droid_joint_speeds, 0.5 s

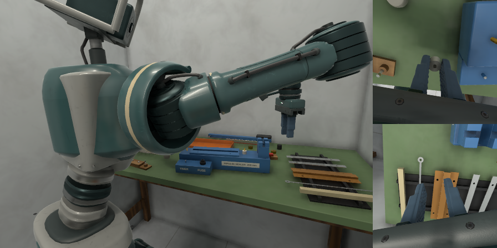R joints 117 51 -119 86 -73 84 -100, 508 -330 187, 0 -1 -100, 77 64 -1, 28. L joints 108 33 -121 123 -88 65 -84, 351 116 73, 0 1 -100, 18 -98 -1, 17. Torso joints 360. Base. Camera -208 -492 391, 73 65 -23, 65 -76 -6

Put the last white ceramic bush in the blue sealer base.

[0.00, 0.00, 0.00, 0.00, 0.00, 0.00, 0.00, 0.75, 0.21, -0.23, 0.08, -0.37, 0.44, 0.08, 1.72, 1.00, 0.001, 0.000, 0.000, 0.000]
